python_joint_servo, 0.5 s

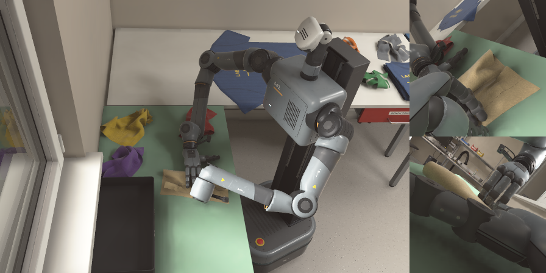R joints 29 63 -75 103 -9 12 56, 468 -70 739, 17 40 -90, 37 83 43, 96, tips 124 1 32, 33 143 96, 6 153 102, -22 144 97. L joints 39 34 -39 93 89 -92 -75, 495 66 797, -1 -2 -100, 58 82 -2, 6, tips 17 -35 123, 24 -58 125, 6 -58 125, -14 -59 121. Torso joints 608. Base. Camera 1052 847 2133, -39 -58 -72, -87 48 8
right.servo_j([0.509, 1.101, -1.302, 1.796, -0.159, 0.203, 0.983])
right.gripper.move(0.096)
right.move_thumb(0.124, 0.001, 0.032)
right.move_index(0.033, 0.143, 0.096)
right.move_middle(0.006, 0.153, 0.102)
right.move_ring(-0.022, 0.144, 0.097)
left.servo_j([0.683, 0.591, -0.686, 1.625, 1.546, -1.597, -1.309])
left.gripper.move(0.006)
left.move_thumb(0.017, -0.035, 0.123)
left.move_index(0.024, -0.058, 0.125)
left.move_middle(0.006, -0.058, 0.125)
left.move_ring(-0.014, -0.059, 0.121)
torso.move(0.608)
base.move(0.000, 0.000, 0.000)

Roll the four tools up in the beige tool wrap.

right.servo_j([0.484, 1.110, -1.284, 1.801, -0.157, 0.206, 0.971])
right.move_index(0.034, 0.143, 0.096)
right.move_middle(0.006, 0.152, 0.102)
left.servo_j([0.682, 0.585, -0.689, 1.611, 1.547, -1.594, -1.320])
left.gripper.move(0.007)
left.move_thumb(0.016, -0.035, 0.124)
left.move_ring(-0.014, -0.058, 0.121)
